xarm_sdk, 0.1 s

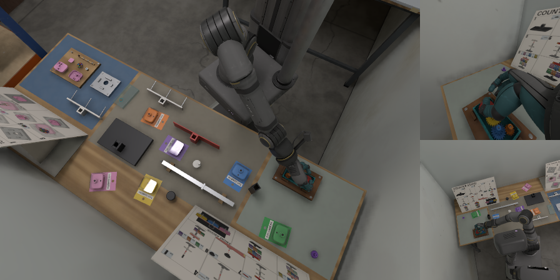R 175 483 877, -54 47 -70, 65 76 1, 8, tips 14 25 91, 15 53 92, 5 37 62. Base. Camera 493 375 1640, -20 -26 -95, -75 66 -2
arm.set_servo_cartesian([174.7, 483.3, 877.3, 179.3, -45.3, 140.2])
arm.set_gripper_position(81)
arm.move_thumb(14.3, 24.8, 90.8)
arm.move_index(15.2, 53.5, 92.0)
arm.move_middle(5.4, 36.7, 62.1)
base.move(0.0, 0.0, 0.0)

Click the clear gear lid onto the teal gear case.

arm.set_servo_cartesian([174.9, 481.7, 881.6, 180.2, -43.1, 138.6])
arm.move_thumb(14.4, 24.9, 90.9)
arm.move_index(15.2, 53.5, 91.9)
arm.move_middle(5.5, 36.8, 61.6)
base.move(0.1, -0.1, 0.0)
